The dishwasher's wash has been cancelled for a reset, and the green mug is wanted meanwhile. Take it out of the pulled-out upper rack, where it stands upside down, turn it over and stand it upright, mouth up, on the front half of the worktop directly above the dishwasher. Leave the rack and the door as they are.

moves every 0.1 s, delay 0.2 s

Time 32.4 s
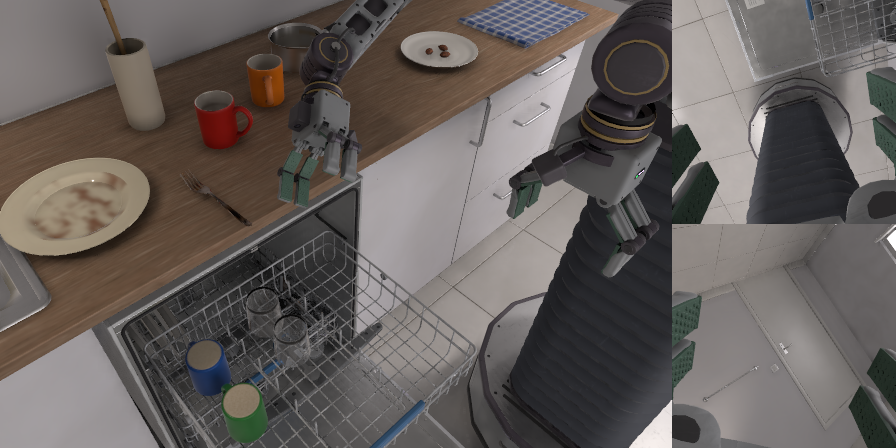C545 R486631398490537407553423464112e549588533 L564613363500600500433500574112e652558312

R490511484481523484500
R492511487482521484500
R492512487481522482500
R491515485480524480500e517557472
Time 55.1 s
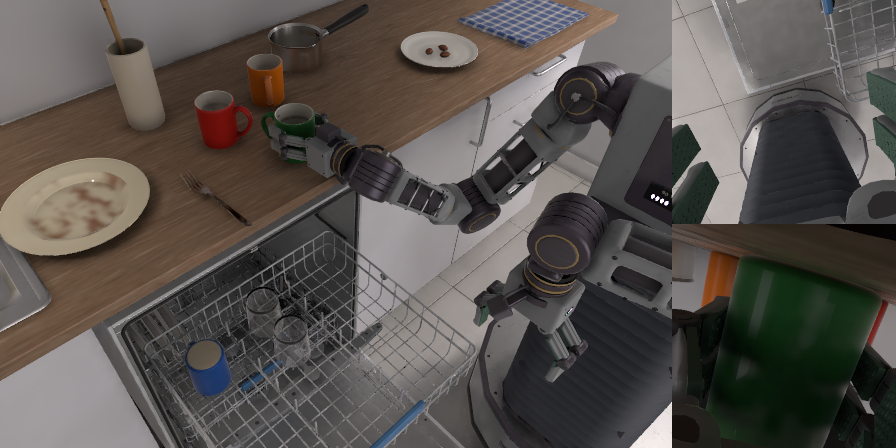C545 R473655474433508573426500432076e574710481 L564670363500600500433500574112e652615313

hold
R502498500500500500536
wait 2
R501498500
hold
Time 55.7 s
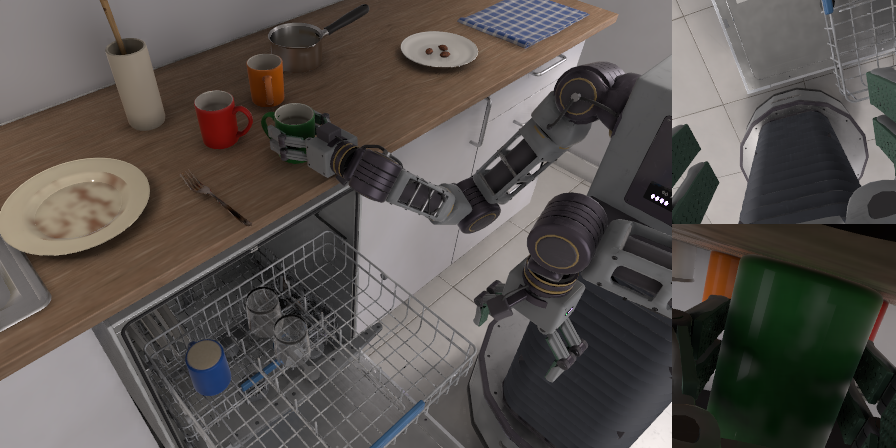C545 R473655474432508573426500432090e574710481 L564670363500600500433500574112e652615313

hold
hold
R505497496
R509496491
R516494483
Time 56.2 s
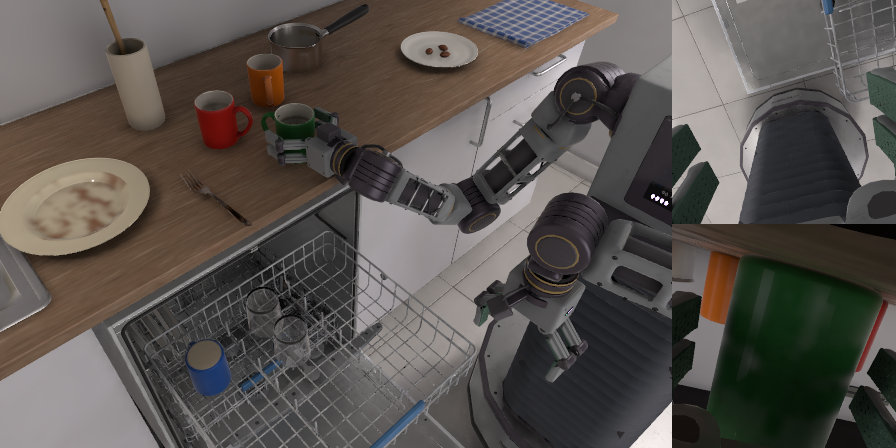C545 R473655474432508573426500432112e574710481 L564670363500600500433500574112e652615313

R523492476
R527489471
R528486470
R526484472e503501471
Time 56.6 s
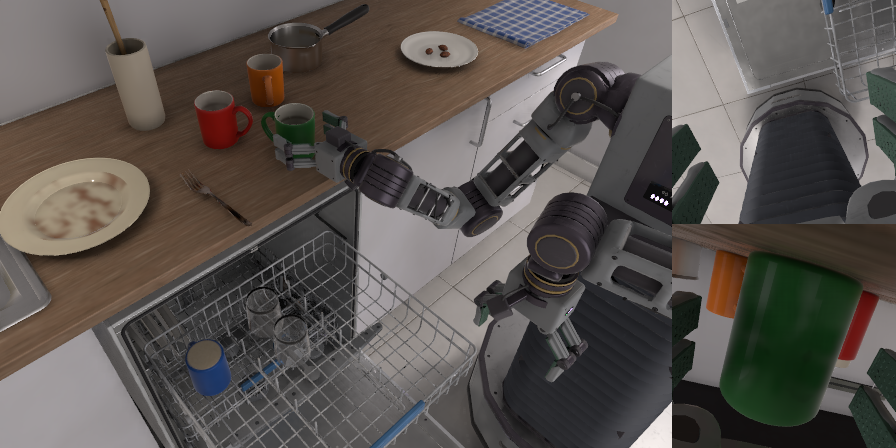C545 R477653469432508573427500432112e575711478 L564670363500600500433500574112e652615313

R523485475e507501466
R517487482e505500474
R512490488500500500500e500498487
R507494494
